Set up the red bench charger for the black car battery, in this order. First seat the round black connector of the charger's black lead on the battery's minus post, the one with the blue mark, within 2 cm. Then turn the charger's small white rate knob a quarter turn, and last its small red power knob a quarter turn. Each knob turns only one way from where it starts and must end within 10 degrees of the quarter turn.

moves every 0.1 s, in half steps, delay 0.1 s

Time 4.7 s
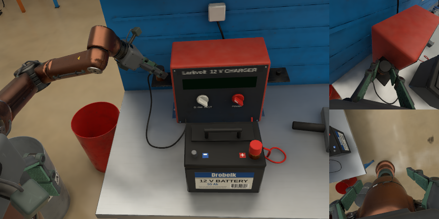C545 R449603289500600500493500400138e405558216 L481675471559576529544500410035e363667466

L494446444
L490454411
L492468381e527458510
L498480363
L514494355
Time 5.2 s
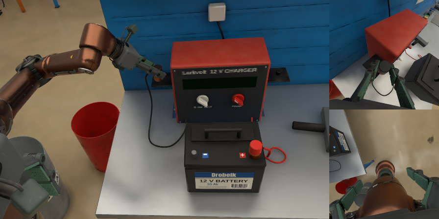C545 R449603289500600500493500400138e405558216 L480667458559575529544501410035e367662468

L532504353
L545512355
L551516361
L545514382e575354488
L535512407e556362484
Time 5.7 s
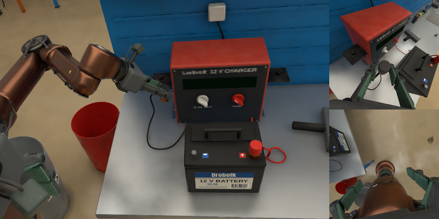C545 R449603289500600500493500400138e405558216 L486669432558575530544501410035e380644469

L528508431e548400481
L523508445e552470486
L523508448e565528488
L533512430
L543514403498500499500
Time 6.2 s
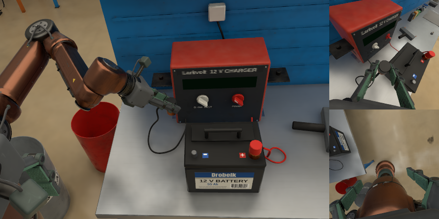C545 R449603289500600500493500400138e405558216 L491671419559576529544500410035e391628466

L555516377
L559516360
L558518362e660570408
L552520373e634536414
L539522398e596512431
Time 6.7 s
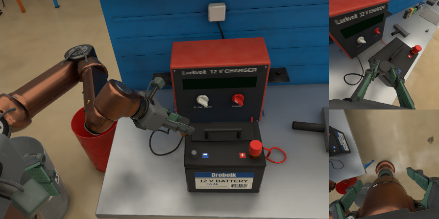C545 R449603289500600500493500400138e405558216 L501674398559576529545500410035e419648456

L528520427e564500452
L517516456e534498473
hold
hold
hold
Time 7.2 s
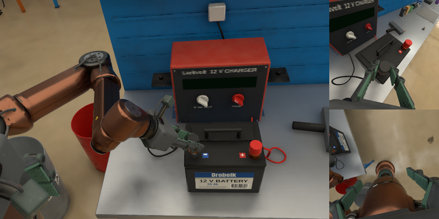C545 R449603289500600500493500400138e405558216 L506678386559575529544500410035e432650446

L500498497
hold
hold
hold
hold
L498500499
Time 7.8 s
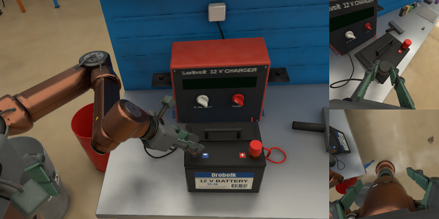C545 R449603289500600500493500400138e405558216 L506678386559575529544500410035e432650446

L497504498
L495508496
L495512496
L497514498
L498514499
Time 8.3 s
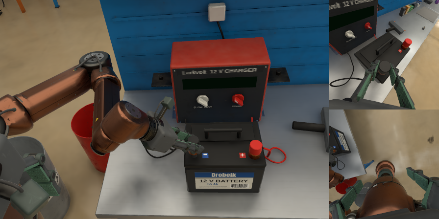C545 R449603289500600500493500400138e405558216 L506679386559575529544500410035e432650446

L498514499
L498514499
L498514499
L498514499
L498514499
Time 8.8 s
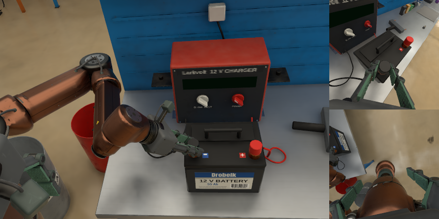C545 R449603289500600500493500400138e405558216 L506682385559575529544500410035e432652446

L499514502
L499514502
L499514502
hold
L498504499
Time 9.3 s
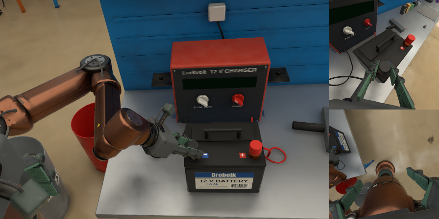C545 R449603289500600500493500400138e405558216 L506685386559575529544500410035e431653446

hold
hold
hold
hold
hold
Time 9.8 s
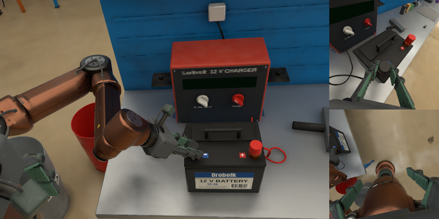C545 R449603289500600500493500400138e405558216 L506685386559575529544500410035e431654446

hold
hold
hold
hold
hold
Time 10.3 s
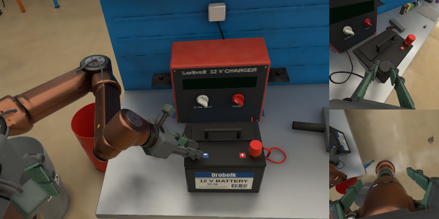C545 R449603289500600500493500400138e405558216 L506685386559575529544500410035e431654446

L500498500500500500500
hold
hold
hold
hold
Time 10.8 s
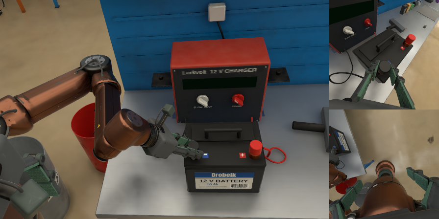C545 R449603289500600500493500400138e405558216 L506685386559575529544500410035e431654446

L500500500500500500521
hold
hold
hold
hold
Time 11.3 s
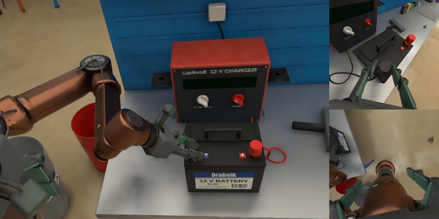C545 R449603289500600500493500400138e405558216 L506685386559575529544500410054e431654446

hold
L497492498
L489476495
L483452493e507466500
L475426494e505432506
L473416513502498501500e489394519
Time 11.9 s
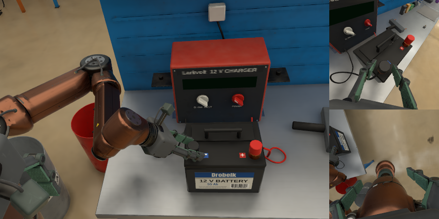C545 R449603289500600500493500400138e405558216 L505683385559575529544500410056e432652446

L481426550505496504500e465394534
L492454590506494505500e438412549
L503494623508492506500e416442558
L510526640508492506460
L512546647508490506460
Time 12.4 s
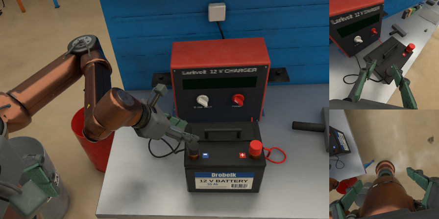C545 R449603289500600500493500400138e405558216 L502671394557575532546503411056e425636452

L511558649509490504460
L511564649511490505460
L511570646511490505460
L511572641511492505467
L511576631509492504500
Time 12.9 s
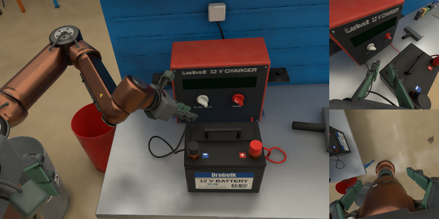C545 R449603289500600500493500400138e405558216 L504681421552575540551510415024e410633461

L511578614508494503500
L514574594
L518558574
L520536554
L523508534
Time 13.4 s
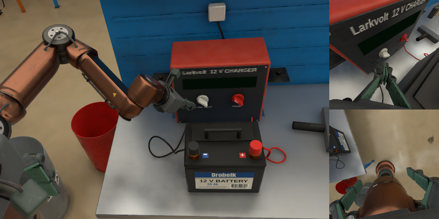C545 R449603289500600500493500400138e405558216 L507695442549575545554515417000e403633464

L526490516e510498497
L528480505
L534474500
L537474500
L538476498
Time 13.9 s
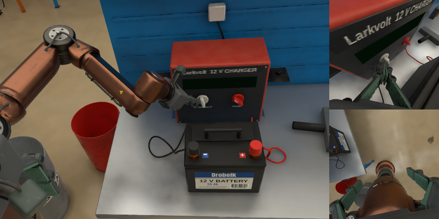C545 R448603289500600500493500400138e405558216 L511695446549575545554515417000e404634463

L538482498
L534488495
L527496497
hold
L510502500
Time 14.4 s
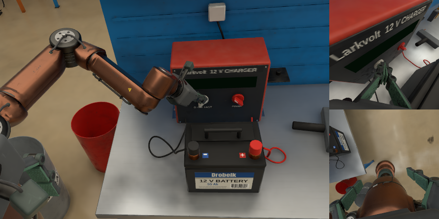C545 R449603289500600500493500400138e405558216 L518692446549575545554515417000e409636461

L502500497
L499496492
L494490481
L490482463
L500480456
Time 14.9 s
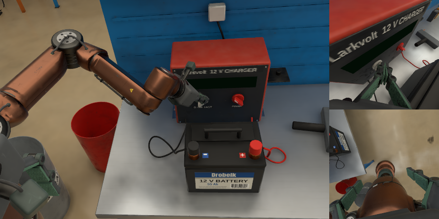C545 R449603289500600500493500400138e405558216 L519692445549575545554515417000e410637461

L528492458
L564508470
L594524482e578544457
L603530490
L595528495
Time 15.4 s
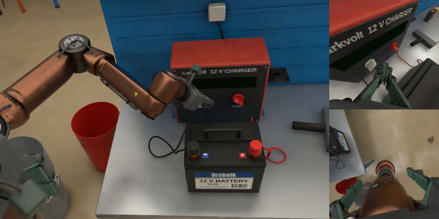C545 R449603289500600500493500400138e405558216 L525691439549575545554515417000e417641457

L572520495501500498500
L546512498
hold
hold
hold
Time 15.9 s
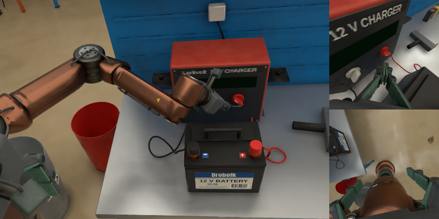C545 R449603289500600500493500400138e405558216 L538695438548575546554515417000e427646451

hold
hold
L505506511
L508510523
L514514535
L519514536
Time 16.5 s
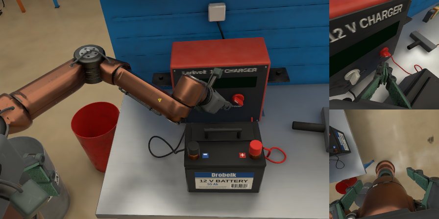C545 R449603289500600500493500400138e405558216 L539696440549574546554515417000e427647451

L522502531
L524490518
L527478507
L532474501
L537472500
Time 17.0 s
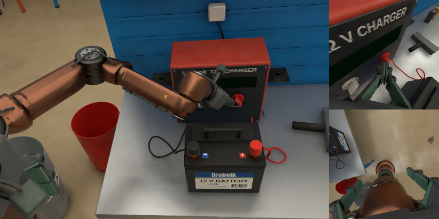C545 R448603289500600500493500400138e405558216 L543696444549575545554515417000e428647450

L538474498
L537480497
L534486497
L527494497
L520500500
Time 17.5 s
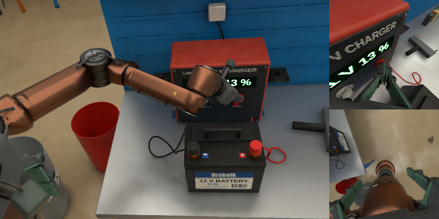C545 R449603289500600500493500400138e405558216 L550692444549575545554515417000e434647446

hold
L504502498
L499498492
L493492483500500500540
L484476461500500500540
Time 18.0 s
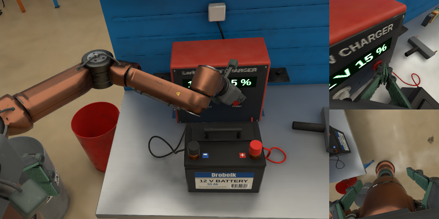C545 R449603289500600500493500400138e405558216 L551692443549574546554515417000e435648444

L473454441500500500540e499480502
L463426424500500500540e502464501
L456402417500500500540
L453386414500500500540
L452378416500500500540
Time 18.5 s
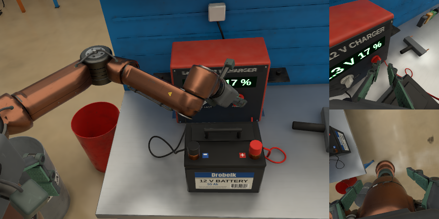C545 R449603289500600500493500400138e405558216 L546682432549574546554515417031e436644444

L458388425500498500540
L466408441499498502540
L476440461499498502540
L488466479499500502538
hold
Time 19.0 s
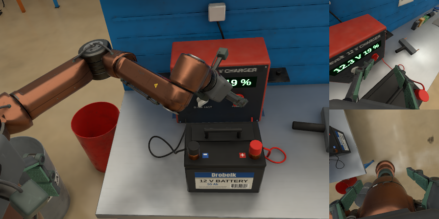C545 R449603289500600500493500400138e405558216 L540664420549574546555514417076e438637443

hold
hold
hold
hold
hold
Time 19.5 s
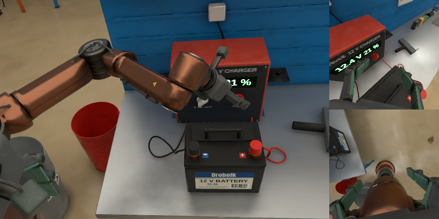C545 R449603289500600500493500400138e405558216 L539663419549574545554514417100e438636442

hold
hold
hold
hold
hold
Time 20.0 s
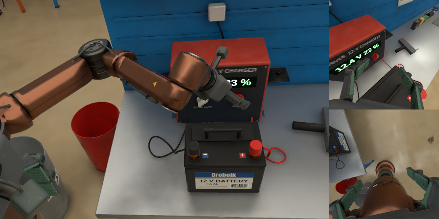C545 R449603289500600500493500400138e405558216 L539663419549574545554514417100e438636442

hold
hold
hold
hold
hold
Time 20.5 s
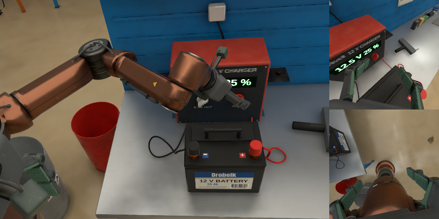C545 R449603289500600500493500400138e405558216 L539663420549574545554514417100e438636442

hold
hold
hold
hold
hold
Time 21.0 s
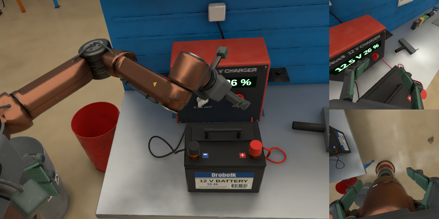C545 R449603289500600500493500400138e405558216 L539663420549574545554514417100e438636442

done
